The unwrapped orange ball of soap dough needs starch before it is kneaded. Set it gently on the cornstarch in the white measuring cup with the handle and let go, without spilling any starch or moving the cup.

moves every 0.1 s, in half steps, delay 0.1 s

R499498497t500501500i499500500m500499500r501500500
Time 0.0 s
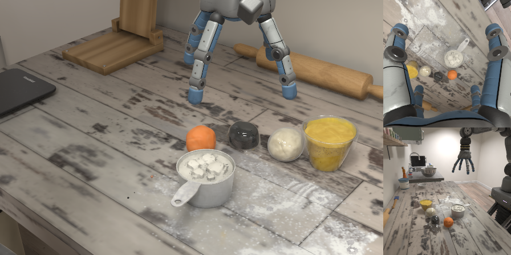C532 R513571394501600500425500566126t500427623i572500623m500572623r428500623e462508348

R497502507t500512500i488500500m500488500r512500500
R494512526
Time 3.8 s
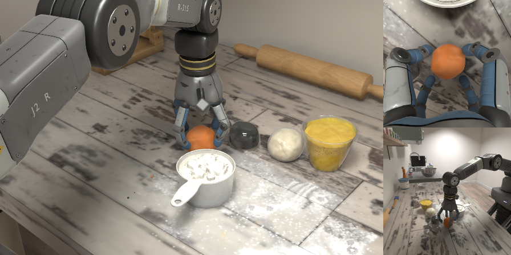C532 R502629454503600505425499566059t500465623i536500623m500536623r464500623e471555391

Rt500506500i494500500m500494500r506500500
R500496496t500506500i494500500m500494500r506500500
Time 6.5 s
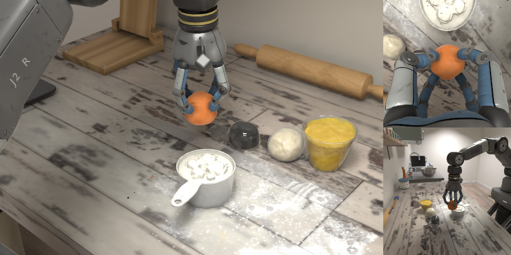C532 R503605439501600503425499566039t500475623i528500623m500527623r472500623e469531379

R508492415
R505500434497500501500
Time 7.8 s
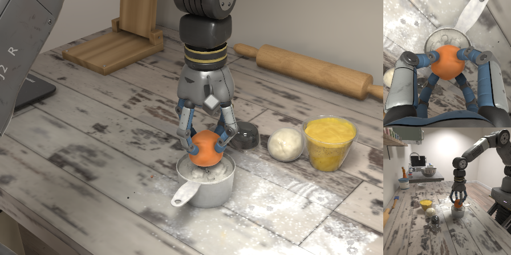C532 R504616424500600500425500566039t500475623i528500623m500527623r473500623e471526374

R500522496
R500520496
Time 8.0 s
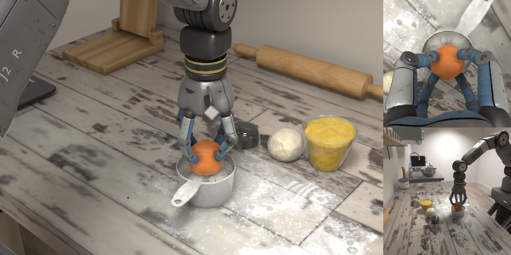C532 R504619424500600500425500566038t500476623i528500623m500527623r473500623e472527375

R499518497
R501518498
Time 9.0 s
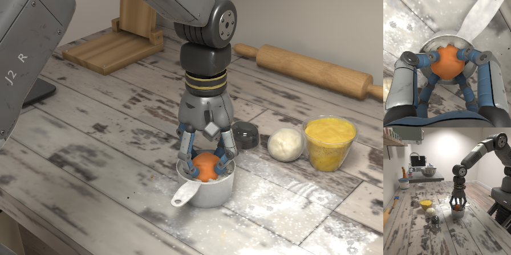C532 R504624424500600500425500566038t500476623i528500623m500527623r473500623e472529376

R502478496t500494500i503500500m500504500r497500500
R502472496t500494500i504500500m500504500r496500500
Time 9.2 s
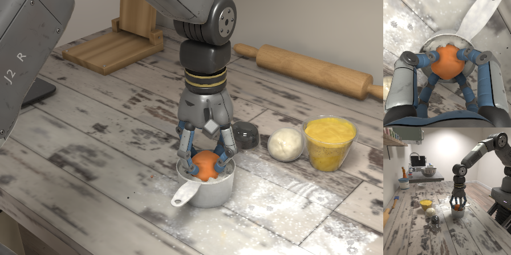C532 R504622424500600500425500566039t500475623i528500623m500527623r472500623e472528376

R499472497
R499482497i502500500
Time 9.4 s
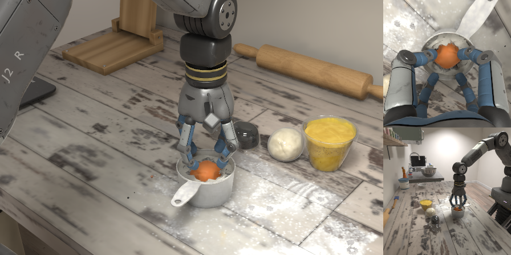C532 R504620424500600500425500566046t500471623i529500623m500530623r471500623e472527375

Rr499500500
hold
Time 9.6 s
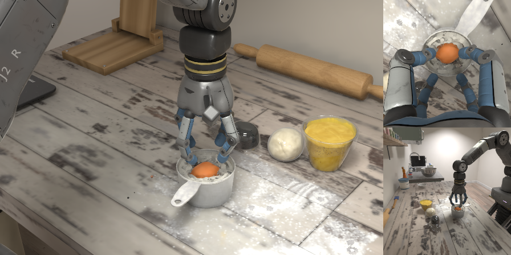C532 R504618424500600500425500566049t500469623i531500623m500531623r469500623e471526374

hold
hold
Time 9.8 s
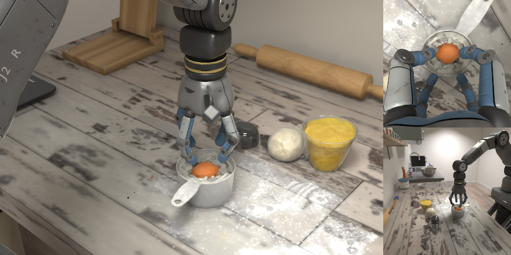C532 R504618424500600500425500566049t500469623i531500623m500531623r469500623e471526374

hold
R499482497t500494500i506500500m500506500r494500500
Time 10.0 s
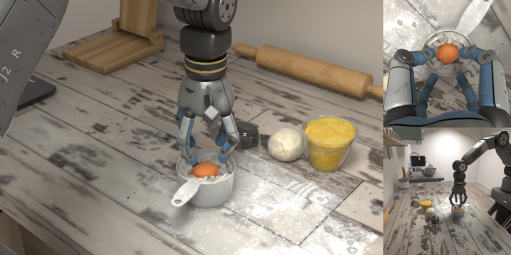C532 R504618424500600500425500566049t500469623i531500623m500531623r469500623e471526374

R499462497t500482500i518500500m500518500r482500500
R501438498t500471500i529500500m500529500r471500500
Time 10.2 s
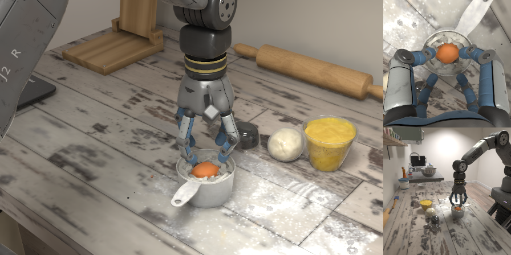C532 R504616424500600500425500566051t500468623i532500623m500532623r468500623e471526374

R501422498t500465500i536500500m500536500r464500500
R501418498t500476500
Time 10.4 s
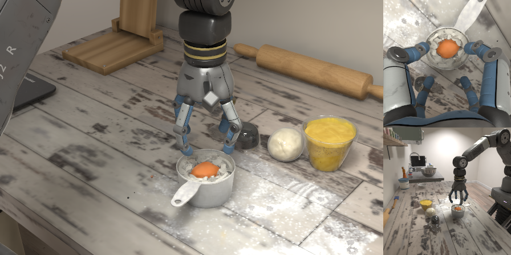C532 R504608424500600500425500566091t500447624i551500624m500551624r449500624e469522371

R499424497
R500442496t500496499
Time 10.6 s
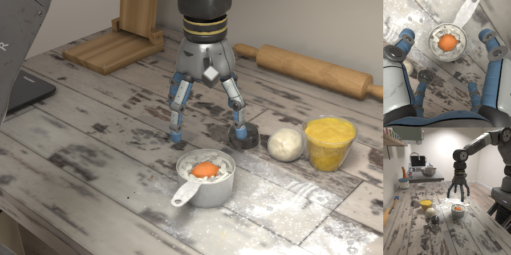C532 R504600424500600500425500566126t500430624i570500624m500570624r430500624e468520369

R502460496
R501478498
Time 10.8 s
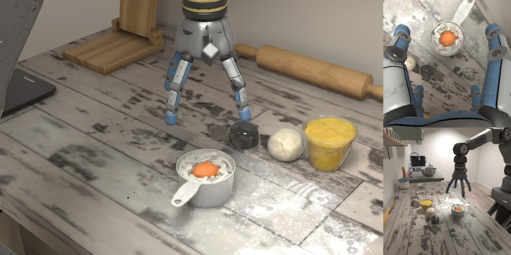C532 R504595424500600500425500566126t500429624i573500623m500572623r428500623e467520369

hold
hold
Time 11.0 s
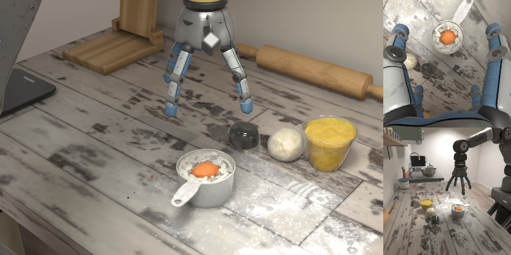C532 R504593424500600500425500566126t500428623i573500623m500573623r427500623e467519368

hold
hold
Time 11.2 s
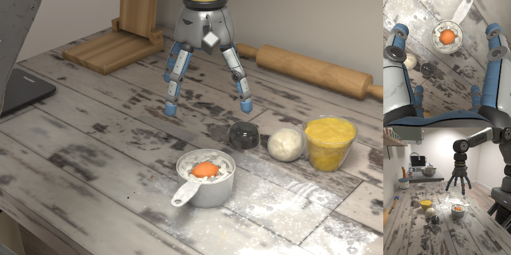C532 R504593424500600500425500566126t500428623i573500623m500573623r427500623e467519368

hold
hold
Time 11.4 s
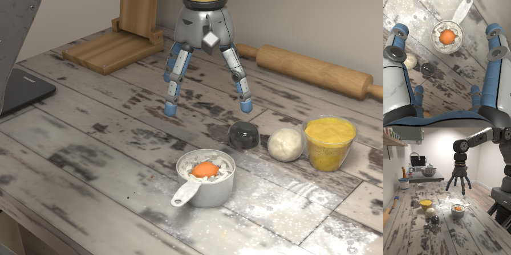C532 R504593424500600500425500566126t500428623i573500623m500573623r427500623e467519368

hold
hold
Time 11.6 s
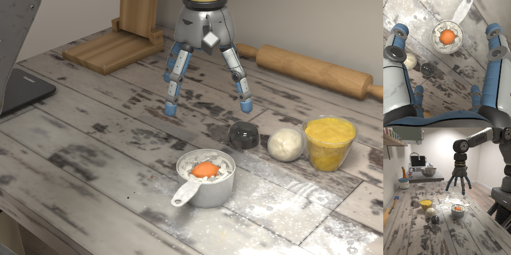C532 R504593424500600500425500566126t500428623i573500623m500573623r427500623e467519368

hold
hold
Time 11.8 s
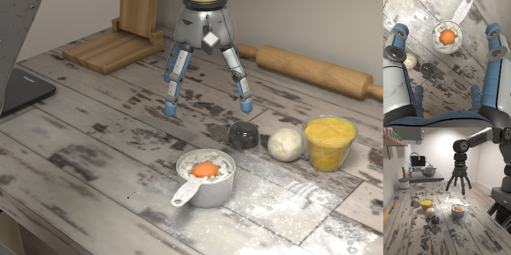C532 R504593424500600500425500566126t500428623i573500623m500573623r427500623e467519368

done
